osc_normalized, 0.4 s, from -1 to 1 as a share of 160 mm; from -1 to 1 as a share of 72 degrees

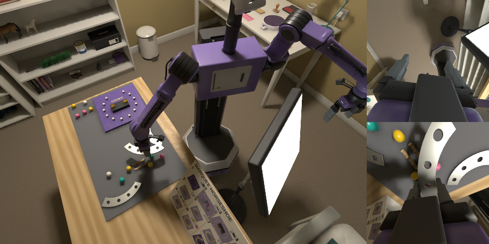R 323 -473 101, 0 0 -100, -100 6 0, 42. L 439 391 306, 0 0 -100, 0 -100 0, 94. Base. Camera 834 -356 1060, -56 8 -83, 19 98 -3

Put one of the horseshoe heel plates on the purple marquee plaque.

[-0.484, -0.329, 0.004, -0.001, 0.000, -0.238, 0.31, 0.000, 0.000, 0.000, 0.000, 0.000, 0.000, -1.00, 0.000, 0.000, 0.000]
